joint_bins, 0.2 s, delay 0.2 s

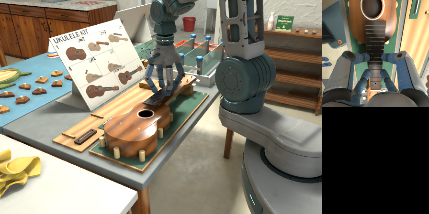R joints 47 1 5 120 0 54 23, 386 -355 98, 1 0 -100, 34 -94 0, 48, tips 0 -34 158, 35 0 158, 0 33 158, -32 0 158. Torso joints 537. Base. Camera 349 516 495, 5 -88 -48, -100 -5 -1

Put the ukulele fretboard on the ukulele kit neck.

128 128 128 128 128 128 128 54 128 128 128 128 128 128 128 128 128 128 128 128 128 128 128 128
